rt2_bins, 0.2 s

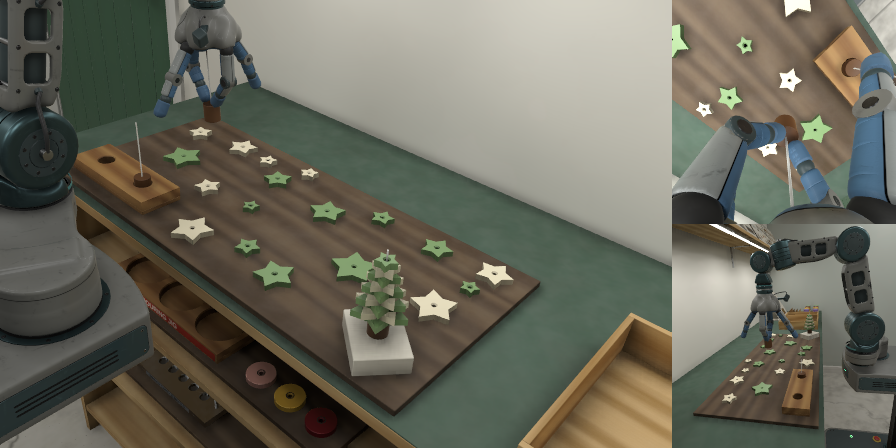R 476 168 185, 1 0 -100, 0 100 0, 10, tips 0 -11 157, 107 0 152, 0 18 158, -101 0 154. Base. Camera -202 -710 639, 64 54 -54, 67 -74 6

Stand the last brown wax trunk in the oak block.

0 105 158 128 128 128 128 255 128 128 128 131 128 127 128 128 128 128 128 128 128 128 128
